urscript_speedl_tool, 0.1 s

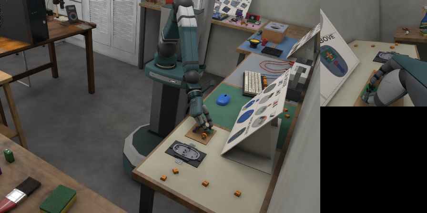R 269 687 945, 60 73 -33, -48 0 -88, 15, tips 15 26 124, 15 67 125, 6 44 74. Base. Camera 720, 5 54 84, 100 -8 0

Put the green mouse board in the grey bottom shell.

speedl(in_tool([0.000, 0.000, 0.000, 0.00, 0.00, 0.00]), a=5)
rq_move(235)
set_thumb([0.000, 0.000, 0.000])
set_index([0.000, 0.000, 0.000])
set_middle([0.000, 0.000, 0.000])
set_base([0.000, 0.000, 0.00])
